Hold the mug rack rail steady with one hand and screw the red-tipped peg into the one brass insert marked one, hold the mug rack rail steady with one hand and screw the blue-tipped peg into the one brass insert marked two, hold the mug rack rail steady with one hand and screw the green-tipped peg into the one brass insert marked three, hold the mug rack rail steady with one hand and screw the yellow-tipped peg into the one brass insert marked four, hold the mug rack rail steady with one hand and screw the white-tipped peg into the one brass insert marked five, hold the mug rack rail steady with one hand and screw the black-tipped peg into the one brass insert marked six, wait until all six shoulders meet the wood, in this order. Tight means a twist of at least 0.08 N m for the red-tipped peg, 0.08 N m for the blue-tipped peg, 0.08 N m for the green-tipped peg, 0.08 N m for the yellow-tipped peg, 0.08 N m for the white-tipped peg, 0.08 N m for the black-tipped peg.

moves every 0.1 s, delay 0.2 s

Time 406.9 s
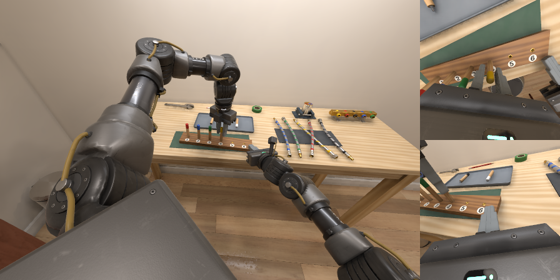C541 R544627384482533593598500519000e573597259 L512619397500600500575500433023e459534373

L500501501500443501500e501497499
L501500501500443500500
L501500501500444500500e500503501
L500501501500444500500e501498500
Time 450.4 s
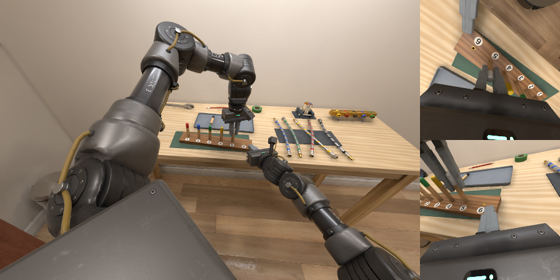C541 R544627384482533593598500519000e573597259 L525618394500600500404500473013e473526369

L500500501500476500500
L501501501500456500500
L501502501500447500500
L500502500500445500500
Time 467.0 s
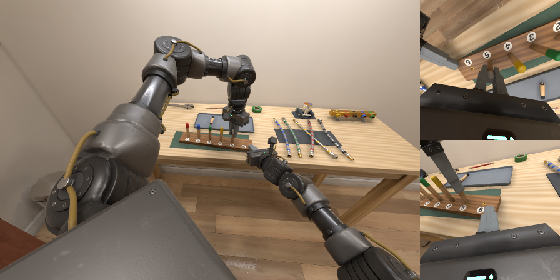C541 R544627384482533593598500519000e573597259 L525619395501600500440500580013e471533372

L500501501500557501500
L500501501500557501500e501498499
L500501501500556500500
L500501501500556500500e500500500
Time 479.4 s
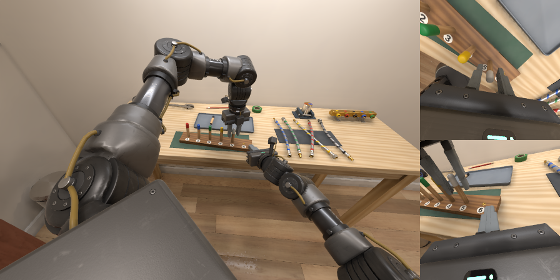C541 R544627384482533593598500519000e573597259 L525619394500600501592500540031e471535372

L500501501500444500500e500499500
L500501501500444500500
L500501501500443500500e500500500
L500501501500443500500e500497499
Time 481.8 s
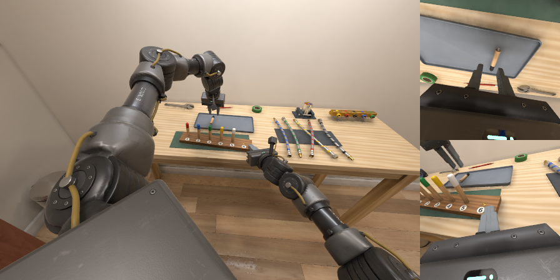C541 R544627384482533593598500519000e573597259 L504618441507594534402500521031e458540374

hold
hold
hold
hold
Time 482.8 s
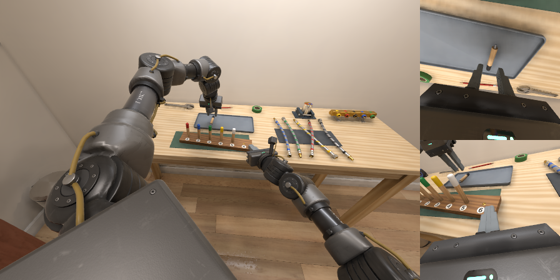C541 R544627384482533593598500519000e573597259 L502621444508593536402500521031e457544374

L500501500503543517500
L500500501504552520500e500498500
L500500501504552520500
L500501501504553521500e500501500
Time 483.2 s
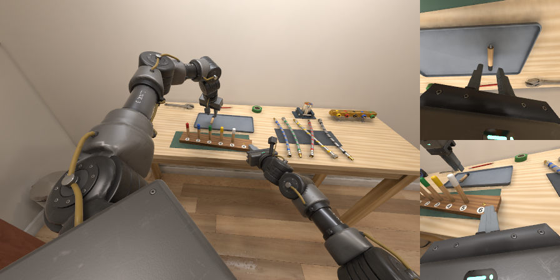C541 R544627384482533593598500519000e573597259 L502621443508593536414488549031e457542374

L501501501504553521500
L500502501504552521500e500501500
L501500500504552520500e498501500
L500501500504552521500
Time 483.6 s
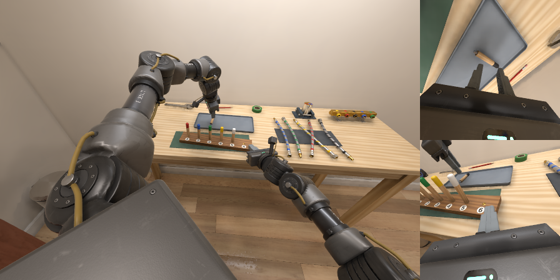C541 R544627384482533593598500519000e573597259 L502621443508593536479466592031e457542374

L500501501504549519500e499501500
L501500500503533513500
L500501499502517507500
L500500498503512505500
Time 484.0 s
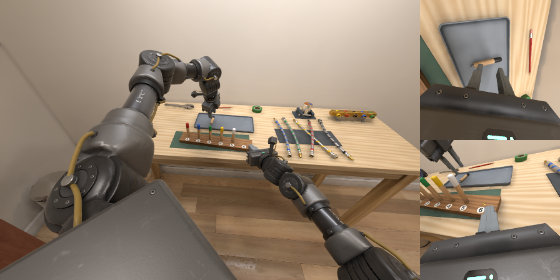C541 R544627384482533593598500519000e573597259 L502621443508593536556466575031e457542374

L499500496504514505500e487502500
L499500495505516506500e485504500
L499500496505517507500e486503499
L499500496505517507500e489499499
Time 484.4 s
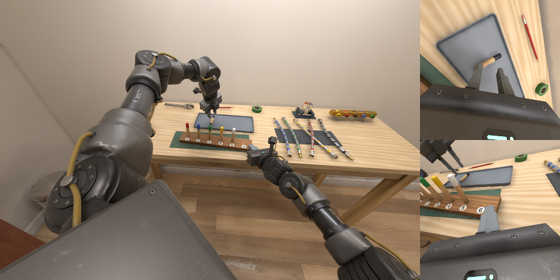C541 R544627384482533593598500519000e573597259 L502621442508592538573469560031e454542374

L499500495504517507500e489500499
L499500495505517508500e488503499
L499499495505517508500e488503499
L499499495505517508500
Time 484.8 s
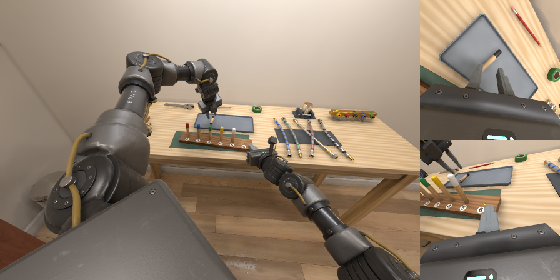C541 R544627384482533593598500519000e573597259 L501620440509590543590474534031e448543374

L499500495505516508500
L499500495505516509500
L499500496505516509500
L499501496505516508500
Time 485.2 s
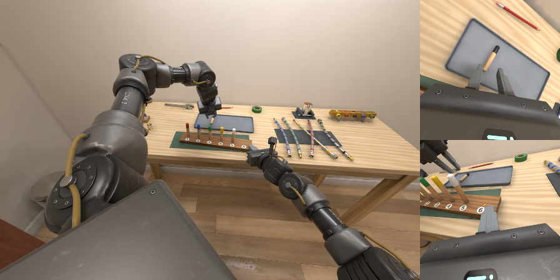C541 R544627384482533593598500519000e573597259 L500620437510587548598484509031e444544373

L499503496504514508500
L500504497503510506500
L501504499502507504500e495506499
hold
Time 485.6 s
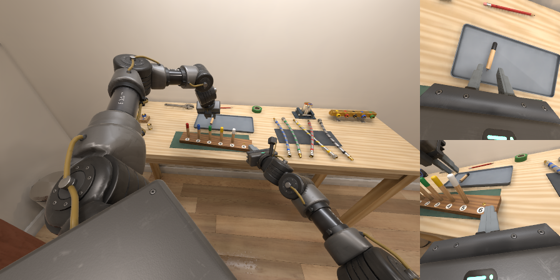C541 R544627384482533593598500519000e573597259 L500620435511585552599497485031e440544373

hold
hold
hold
L501500503498500501500
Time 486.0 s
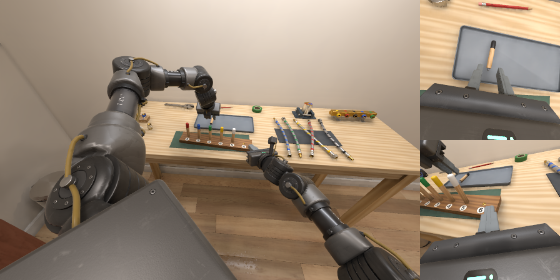C541 R544627384482533593598500519000e573597259 L500621435511584553598500479031e439545373

L501500507495500501500
L503500512489500502500
L503499515485500503500
L504499517484500503500
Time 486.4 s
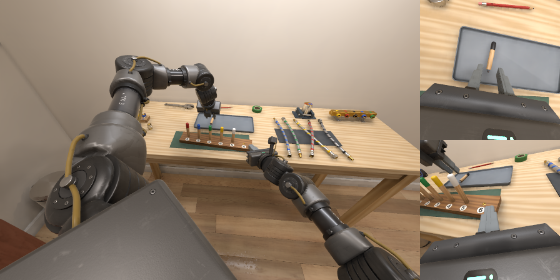C541 R544627384482533593598500519000e573597259 L500621437510587549598500479031e441544373

L504501517485500503500
L504502513489500503500
L503503508493500502500
L501502505
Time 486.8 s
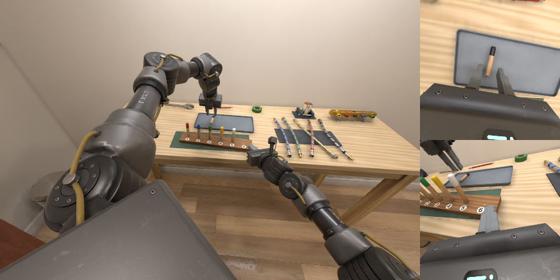C541 R544627384482533593598500519000e573597259 L502620443506596528598500479031e460543374

hold
L500501501500499500500
hold
hold
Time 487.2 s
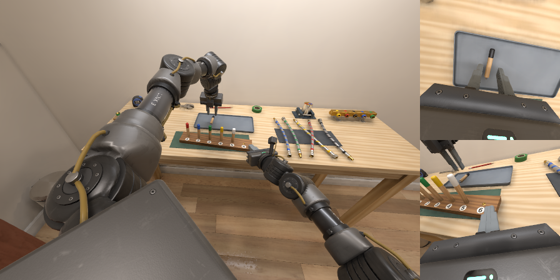C541 R544627384482533593598500519000e573597259 L502621445505597524598500479031e471545374

L500506502
L500512502
L500519503
L501522504
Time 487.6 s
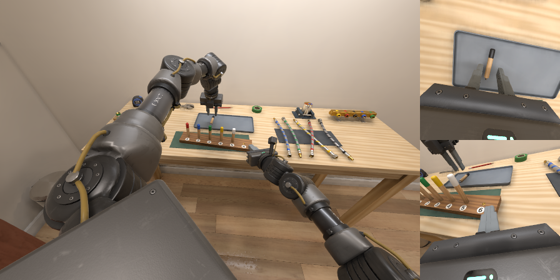C541 R544627384482533593598500519000e573597259 L502622445505597524598500479031e472545374

L501521503
L501516502
L501510502
L501505502
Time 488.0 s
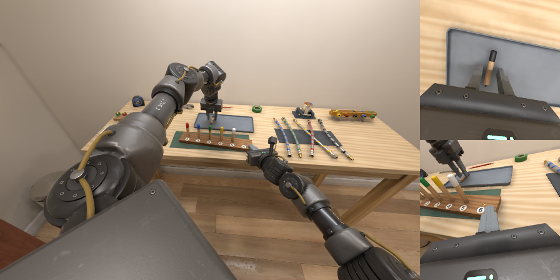C541 R544627384482533593598500519000e573597259 L502630446505597524598500479031e474551374

L501503501
hold
hold
L500500501500500500493
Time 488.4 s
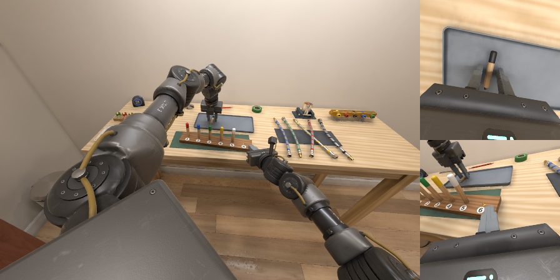C541 R544627384482533593598500519000e573597259 L502632446505597524598500479031e475553374

hold
hold
L500501500500500500493
L500501500500500500493
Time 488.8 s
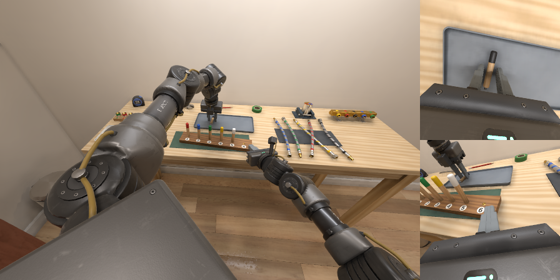C541 R544627384482533593598500519000e573597259 L502632446505597524598500479024e475553374

L500501501500500500493
L501501501500500500494
hold
L500500500
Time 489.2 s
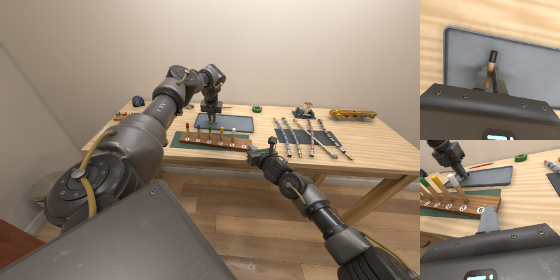C541 R544627384482533593598500519000e573597259 L502632446505597524598500479013e474552374

L500492499499500500497
L500484497
L500480495
L498481493500497499500
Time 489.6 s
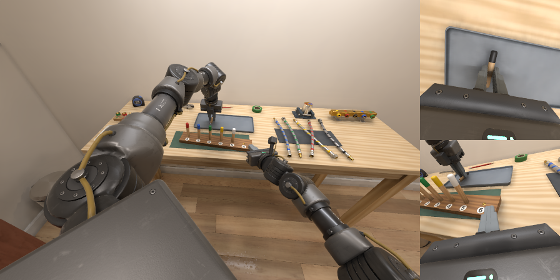C541 R544627384482533593598500519000e573597259 L502630445505597524598500479013e474552374

L498488495499479495500
L500496499498460490500
L501502501497450488500
L501502501497448488500
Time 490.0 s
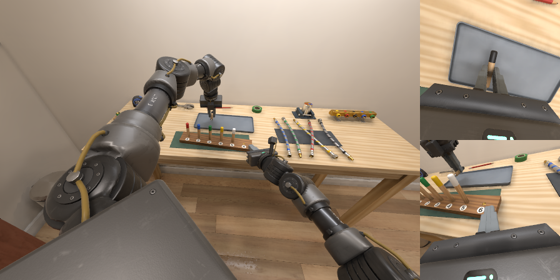C541 R544627384482533593598500519000e573597259 L502623443505597524600495500013e468546374

L501501500497448488500
L500501500497449487500
L500501500497449487500
L500501501497449488500
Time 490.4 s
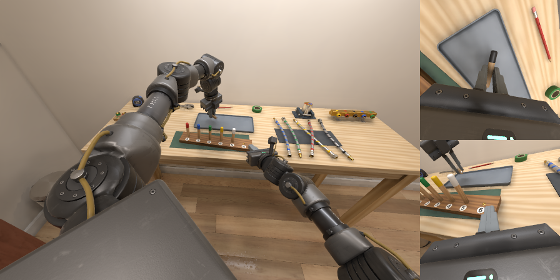C541 R544627384482533593598500519000e573597259 L502623443505597524570480568013e469549374

L501501501497449488500
L501501501498449488500
L500501501498449488500
L500501500497449487500
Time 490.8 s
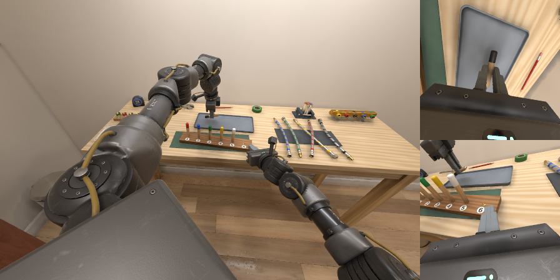C541 R544627384482533593598500519000e573597259 L502623443505597524500476597013e470552374

L500501500497449487500
L500501501497449488500
L501501501497448487500
L501501500498451488500
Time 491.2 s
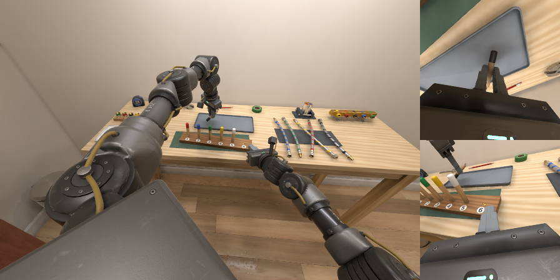C541 R544627384482533593598500519000e573597259 L502623443505597524437485576013e470554374

L500503500499470493500
L500507501499489497500
L500512502
L501515502500500500500
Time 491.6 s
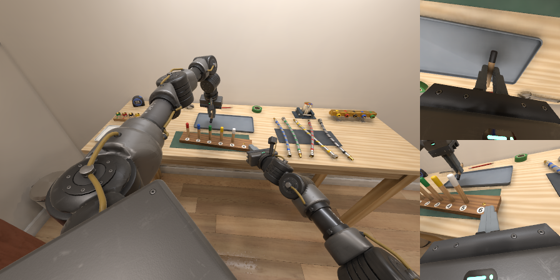C541 R544627384482533593598500519000e573597259 L502624443505597524402500522013e470556375

L501515504
L501514505
L501512504
L501509503500500500517
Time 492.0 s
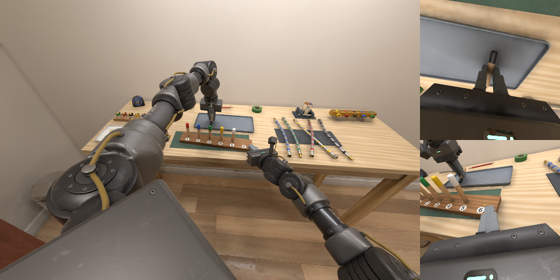C541 R544627384482533593598500519000e573597259 L502629444505597524402500521013e472558374

L501505503
hold
hold
L500499501
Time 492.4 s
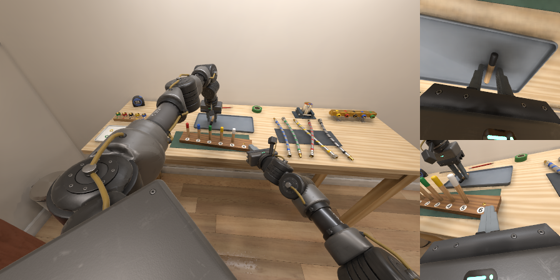C541 R544627384482533593598500519000e573597259 L502632445505597524402500521031e476560373

L500492501
L500484500
L500480500
L500481500500503501500
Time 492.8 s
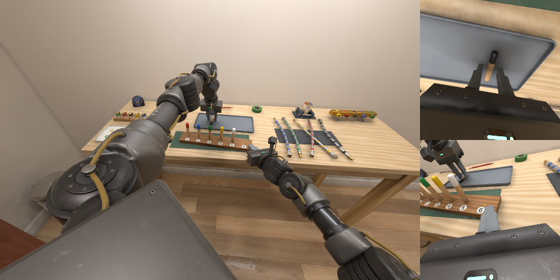C541 R544627384482533593598500519000e573597259 L502630445506597524402500521031e476559373

L502489501501522506500
L501497501502543511500
L501501501502553513500e499494500
L500501501503555514500
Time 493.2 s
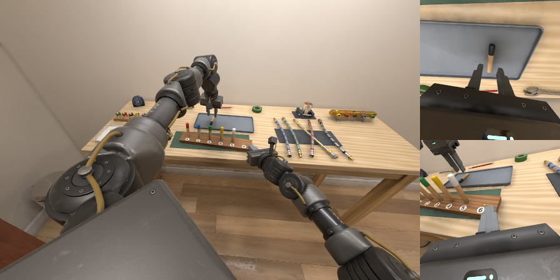C541 R544627384482533593598500519000e573597259 L502623445505597524406497534031e476554374

L500501500503556514500
L500501501503555514500e494492500
L500501501502554514500
L500501500502554514500
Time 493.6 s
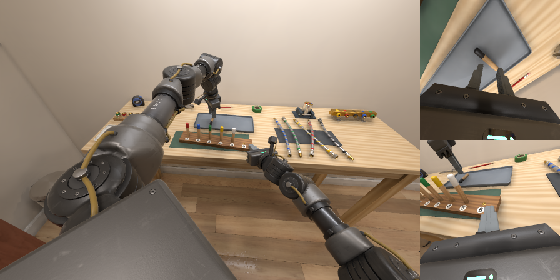C541 R544627384482533593598500519000e573597259 L502623445506597524470479593031e474551374

L500501500503554513500
L500500501503555513500
L500501501502554513500
L501501501503554514500
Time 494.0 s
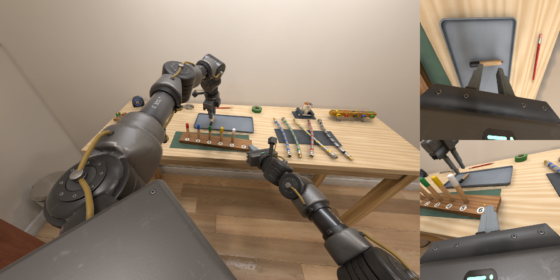C541 R544627384482533593598500519000e573597259 L502624445505597524541476588031e472549374

L501501501503554514500
L500501501503551512500e496497500
L499501499503533508500
L499501498506514503500e475500503
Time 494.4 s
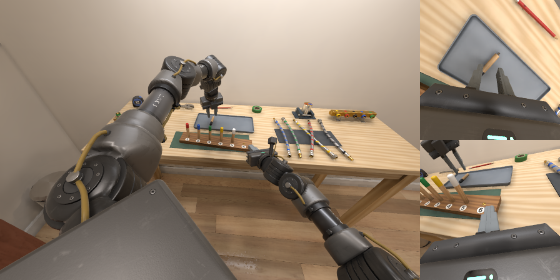C541 R544627384482533593598500519000e573597259 L502624445505597524598490520031e472546374

L499499497510506501500
L498498495514506500500
L499498493517507500500
L499498492518508500500
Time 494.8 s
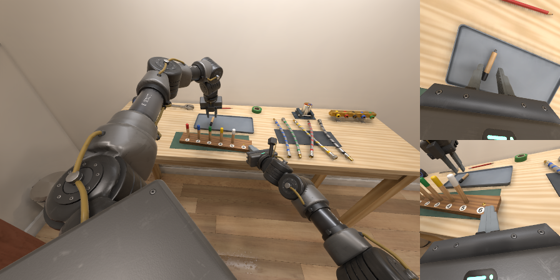C541 R544628384482533593598500519000e572598259 L501624444506594534600496495031e462546375

L500498492517508500500
L499498493515507500500
L500499494512505500500
L500500496508503500500
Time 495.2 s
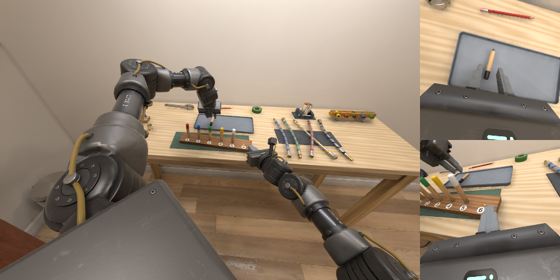C541 R544628384482533593598500519000e573598259 L501623440511582556599498483031e444547374

hold
hold
hold
hold
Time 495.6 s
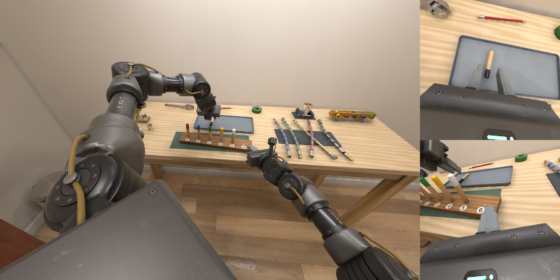C541 R544628384482533593598500519000e573598259 L501622439513576563598500479031e437548373

hold
L500501501
hold
L500501501
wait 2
L500506502
L501511504500501500500
L502516506
L502519507
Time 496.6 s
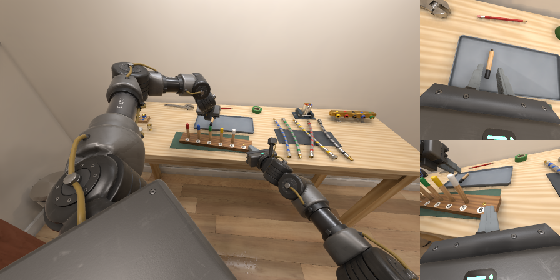C541 R544628384482533593598500519000e573598259 L500623439513577563598500479031e437549373

L502518506
L502514505
L501509503
L500506501
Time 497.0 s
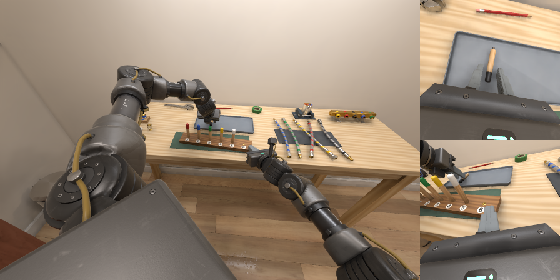C541 R544628384482533593598500519000e573598259 L501630441514577563598500479031e440552373

hold
hold
L501500501500500500493
hold
